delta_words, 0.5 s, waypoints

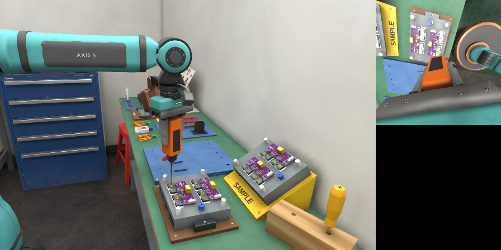R -36 290 657, 0 100 1, -74 1 -67, 42. Base. Camera 497, 1 36 93, 100 -3 0

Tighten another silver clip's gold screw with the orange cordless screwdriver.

R right 1 down 8 tipaway 0 close 12 B500500500
